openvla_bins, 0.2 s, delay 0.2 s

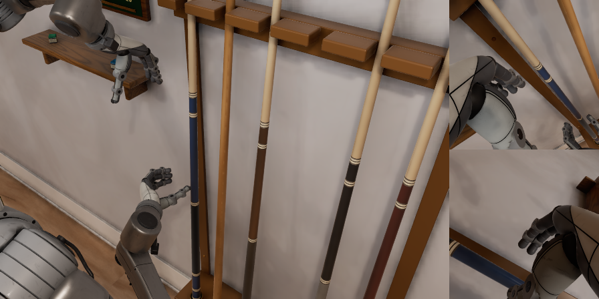R -135 98 1210, 67 -31 67, -73 -37 57, 57, tips 12 13 134, 25 87 135, 7 86 135, -12 86 131. L -201 -142 1007, 1 80 60, -61 48 -63, 104, tips 9 10 133, 25 -112 135, 6 -113 135, -11 -113 131. Camera 1625, -1 -80 -60

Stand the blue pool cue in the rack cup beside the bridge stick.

123 131 124 128 128 128 142 128 129 128 128 128 128 128 128 128 128 128 128 128 128 128 128 128 128 255 128 128 128 128 128 128 128 128 128 128 128 128
